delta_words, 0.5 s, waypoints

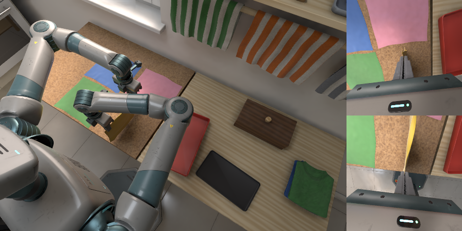R -321 868 349, 0 100 0, 84 0 -53, 2. L -214 869 515, 0 100 0, 85 0 -53, 2. Base. Camera 1779, 0 90 43, 100 1 0

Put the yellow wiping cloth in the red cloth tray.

R right 184 up 39 near 45 tipaway 1 ccw 8 close 2 L right 165 up 42 near 33 ccw 8 close 2 B500500500
